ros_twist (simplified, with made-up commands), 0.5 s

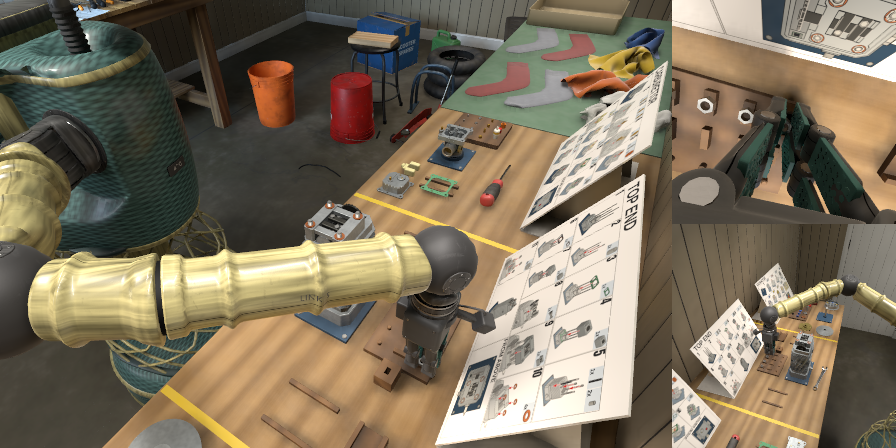R 865 -294 35, 0 0 -100, -24 -97 0, 9. Base. Camera 877 -678 655, -27 70 -66, 94 33 -4

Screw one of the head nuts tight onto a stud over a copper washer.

twist: {linear: {x: -0.018, y: 0.005, z: 0.081}, angular: {x: -0.01, y: 0.00, z: 0.07}}
gripper: {position: 0.007}
cmd_vel: {linear: {x: 0.000, y: 0.000}, angular: {z: 0.000}}
